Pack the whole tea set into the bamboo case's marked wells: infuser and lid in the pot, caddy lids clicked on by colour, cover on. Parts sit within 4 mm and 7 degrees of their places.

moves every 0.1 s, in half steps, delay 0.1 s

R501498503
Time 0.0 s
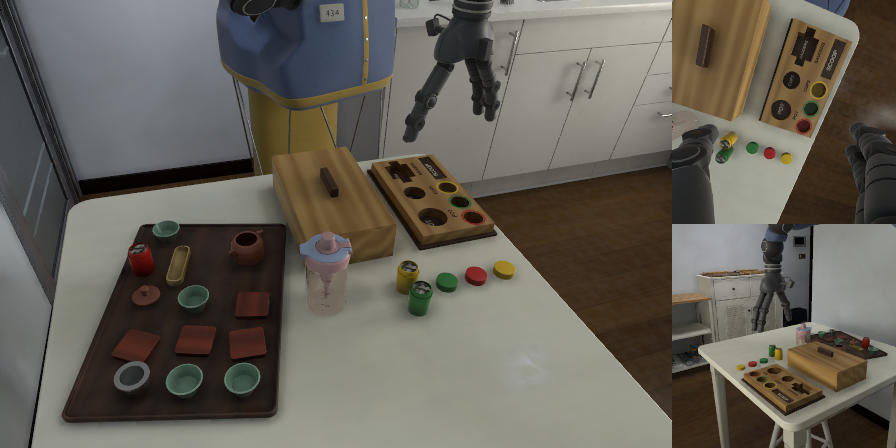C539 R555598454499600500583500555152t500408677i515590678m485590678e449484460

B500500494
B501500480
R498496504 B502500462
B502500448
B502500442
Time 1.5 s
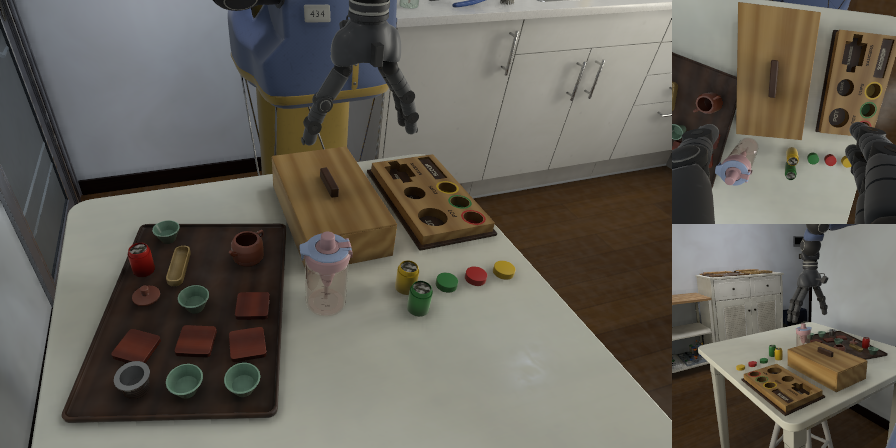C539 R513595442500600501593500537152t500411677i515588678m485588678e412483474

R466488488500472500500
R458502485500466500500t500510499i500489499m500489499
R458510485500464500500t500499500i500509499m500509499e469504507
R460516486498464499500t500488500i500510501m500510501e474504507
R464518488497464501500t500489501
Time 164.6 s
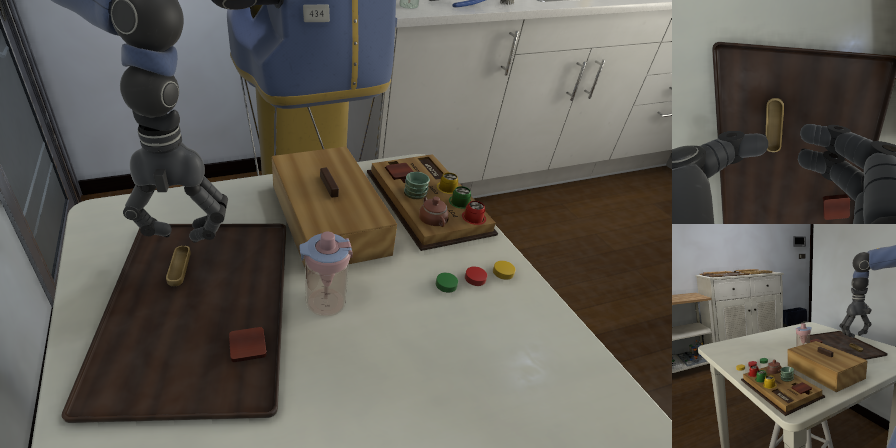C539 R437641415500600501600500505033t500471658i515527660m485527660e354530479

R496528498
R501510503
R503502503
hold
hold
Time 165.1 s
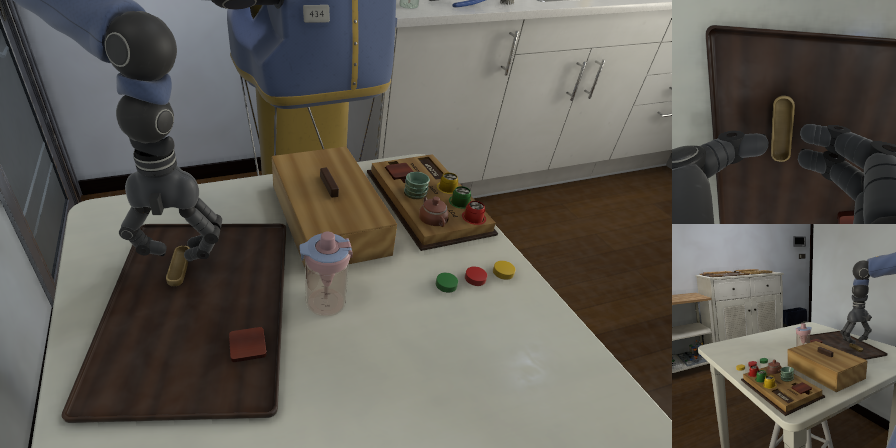C539 R436647414500600501600500505033t500471658i515527660m485527660e354532478

R499504502498502499500
R499512502
R499520502
R499524502
R501520503
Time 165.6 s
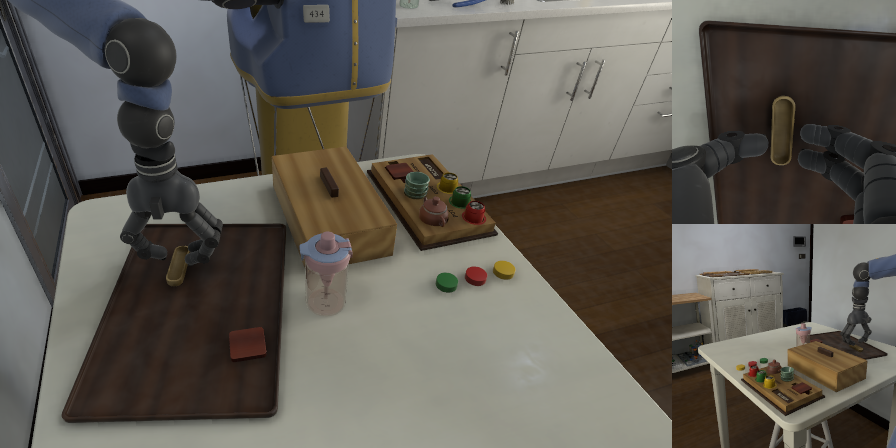C539 R436651414500600500600500504033t500471658i515527660m485527660e354534478

R501512503
hold
hold
Rt500504500i500496500m500496500
R501498503t500512500i500489500m500489500
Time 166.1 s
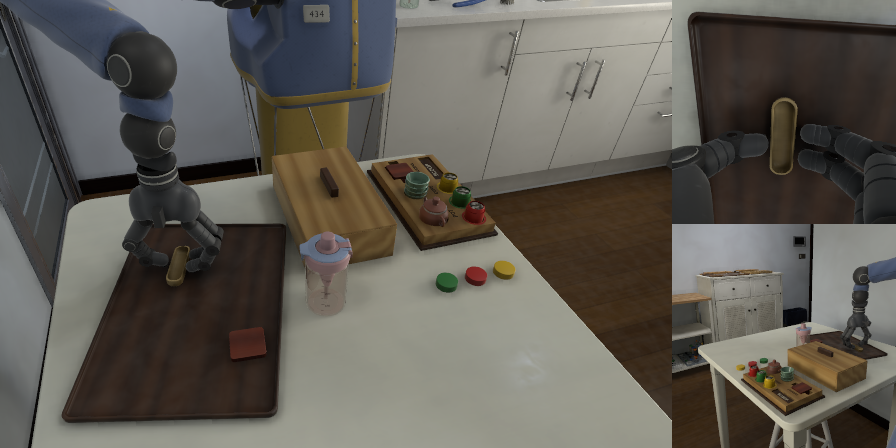C539 R436653414500600500600500504033t500471658i515527660m485527660e354535478

Rt500502499i500498499m500498499
Rt500501500i500498500m500498500
Rt500498499i500499499m500499499
Rt500501499i500496499m500496499
Rt500503498i500495498m500495498
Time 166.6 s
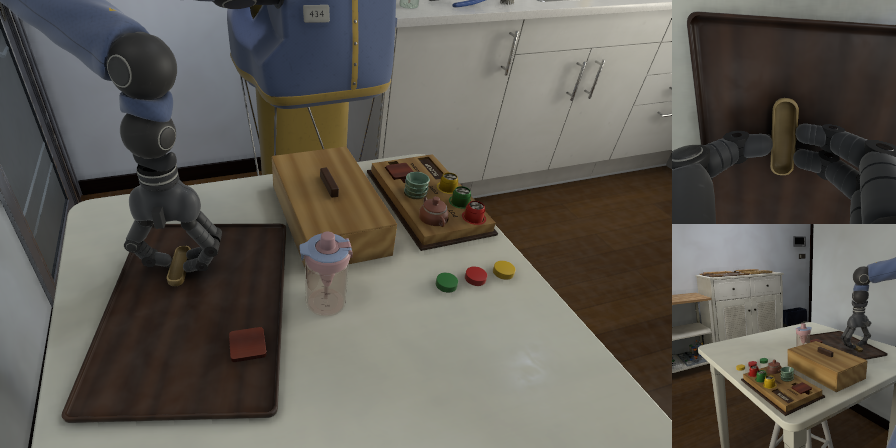C539 R436653414500600500600500504021t500476658i515520659m485520659e354535478

Rt500505500i500495500m500495500
Rt500501500i500500501m500500501
Rt500503499i500499500m500499500
Rt500504497i500498498m500498498
Rt500505497i500497498m500497498
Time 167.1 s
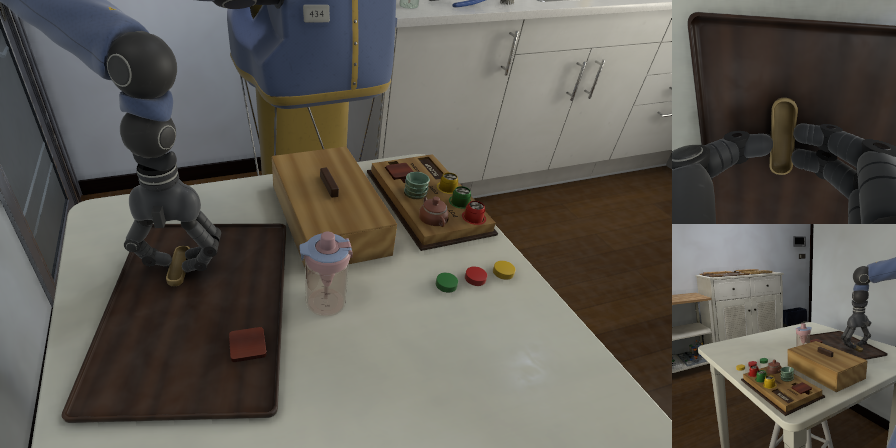C539 R436653414500600500600500504020t500477658i515520660m485520660e354535478

Rt500506498i500496499m500496499
Ri500496499m500496499
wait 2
R503480503
R508462507
R527442518e508476501
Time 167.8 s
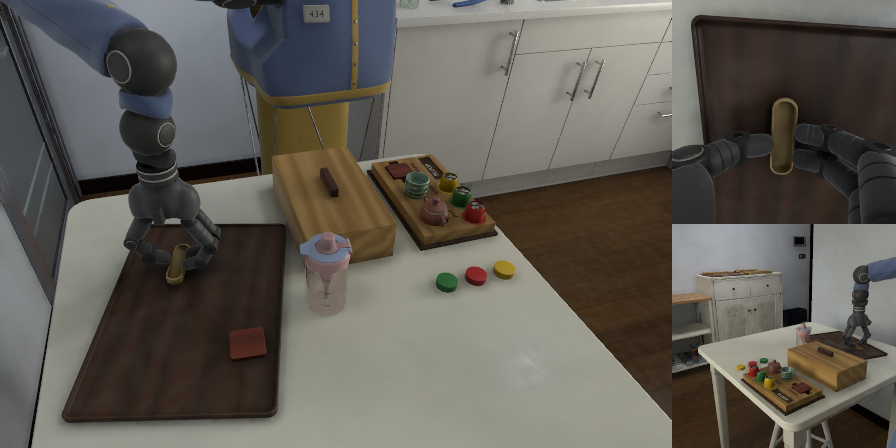C539 R436650414500600500600500504020t500477659i515520660m485520660e353534478

R547432532500498500500e515462500
R566434544499496502500
R580444554500496500500
R587452557502496501500
R588460560502494501500e546468478
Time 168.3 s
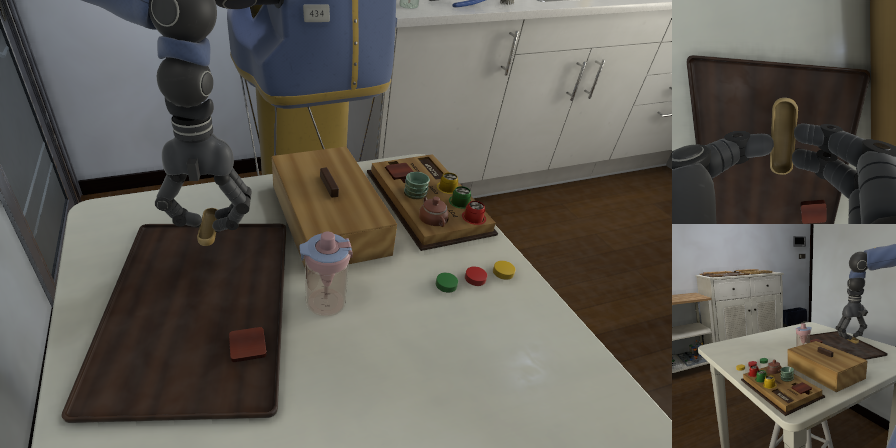C539 R453635426500600499600500507020t500477659i515520660m485520660e361524476

R592464561501494498500e550466479
R594466562501494498500e552468478
R593472564503494499500e558472474
R593476564503494499500e563474474
R594478562501494498500e569476474
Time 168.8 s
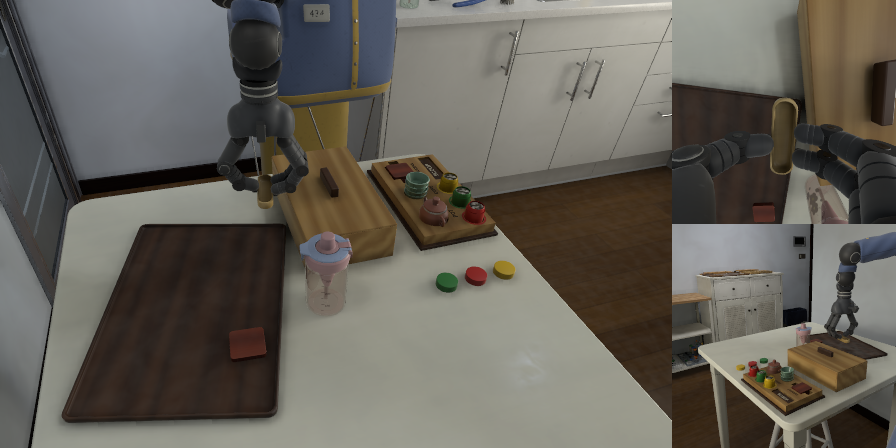C539 R478627442500600499599500512020t500477659i515520660m485520660e377514469

R595480563501492498500e571478475
R595484564503492499500e573480474
R595486564503494499500e578482473
R595490564501494498500e583482476
R595494563501492498500e587484477
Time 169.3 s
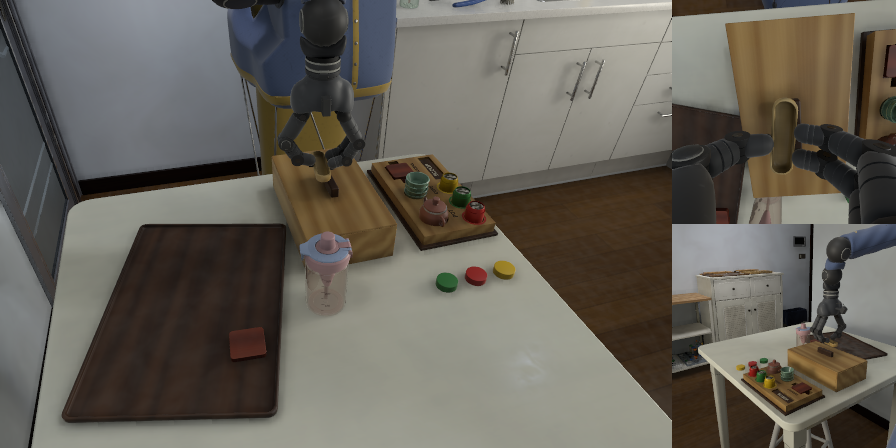C539 R505623460500600499598501519020t500477659i515520660m485520660e399507463

R597498563501492498500e591488479
R595500564501494498500e593494479
R595502564501494498500e594498480
R595506564501494498500e599498484
R595512564501494498500e602502488
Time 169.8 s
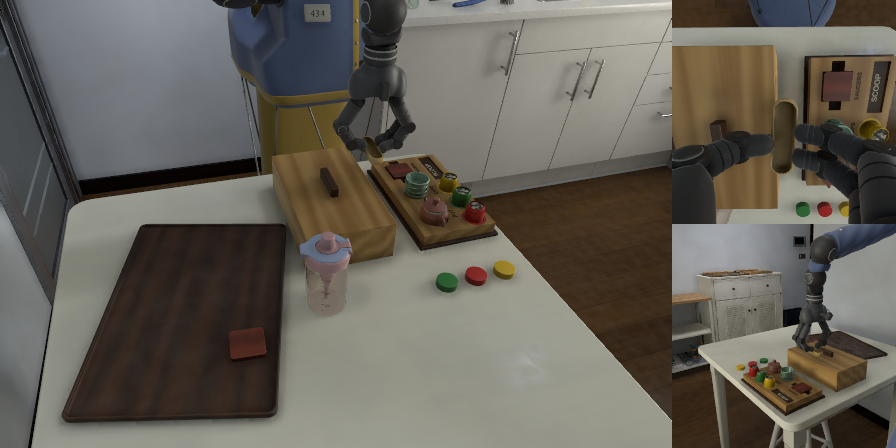C539 R528625475500600499597501525020t500477659i515520660m485520660e427503458

R593514564501494498500e601506489
R593516564501494498500e604510493
R592522561501494498500e606516495
R588532560e605524497
R581542555501496498500e598530497
